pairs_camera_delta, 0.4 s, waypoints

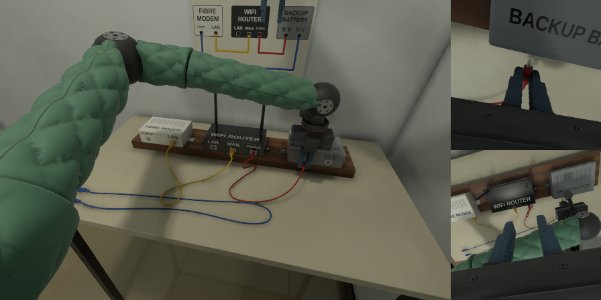R 123 -355 587, 0 81 59, 98 13 -18, 32. L 242 42 678, 0 81 58, 98 13 -18, 10. Camera 500, 0 -81 -59

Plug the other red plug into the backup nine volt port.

R: position x=-1 y=+0 z=-1 | L: position x=+1 y=+1 z=+7 rotation rx=+0.4 ry=+0.1 rz=+0.0 grip=-10
